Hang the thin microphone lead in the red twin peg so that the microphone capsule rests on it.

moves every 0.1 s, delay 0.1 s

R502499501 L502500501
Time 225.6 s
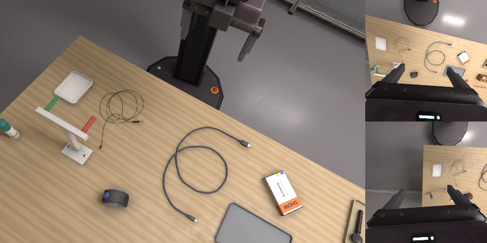C564 R416603390500600500592500462110e441530463 L530600339500600500593500462110e595526381

R502501501 L502502501
R502507501e500509496 L502508501e497509499
R501516501e501517496 L501515501e497518499
R501522501e500522496 L501522501e497523498
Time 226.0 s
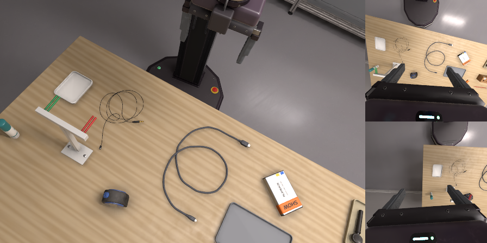C564 R416606391501600500592499462110e441531463 L530603339500600500593500462110e595527381

R501525500e498523497 L501526500e499524496
R502523501e498522497 L502524501e499522497
R502519501e500520497 L502519501e498520499
R502516501e501519496 L502517501e497520500
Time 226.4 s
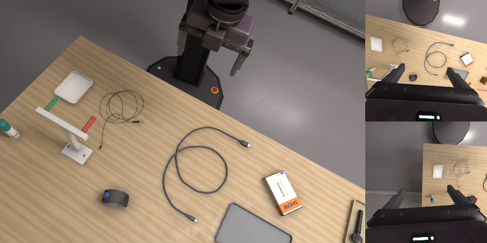C564 R416617390501600500592499462110e440541463 L530613339500600500593500462110e595537380

R502517501e501520496 L502517501e497520500
R502518501e501520496 L502518501e497521499
R501519501e501520496 L501519501e497521499
R501515501e503519496 L501516501e496519501
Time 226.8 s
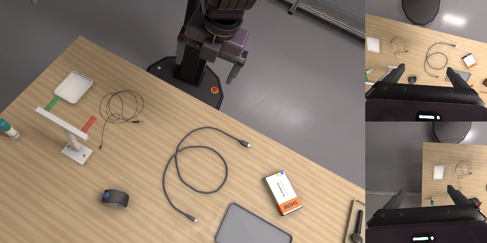C564 R416625390501600500592499462110e441550463 L530622339500600500593500462110e595546380

R501507501e503513495 L502508501e496513503
R502501501e502505496 L502502501
hold
hold
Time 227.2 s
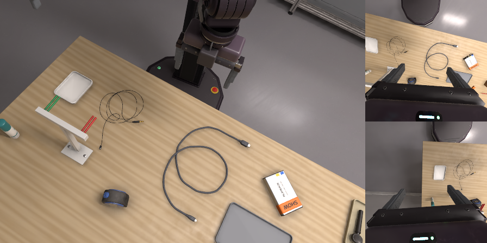C564 R416628390501600500592499462110e441555463 L530625339500600500593500462110e595551382

hold
L500501500500500500460
L494503501499500501460
L485507502497500502460
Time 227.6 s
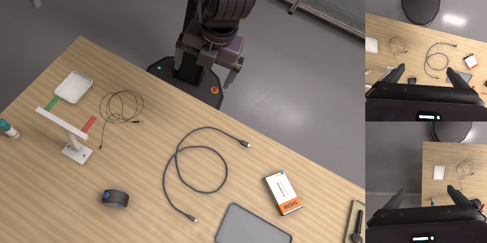C564 R416628390501600500592499462110e441555462 L529625339500600500593500462110e594551381

L472516502494500502500
L461526501492501503460
L456532500491501504460
L456535499490500505460e475522483
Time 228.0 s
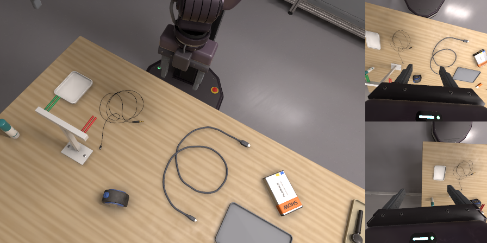C564 R416628390501600500592500462110e441555462 L515634340497600491592499462063e589555378

L458537499489500505460e473526482
L460539498489500505500e471529484
L461540496489501505500e470534484
L462541495489501505500e469537487
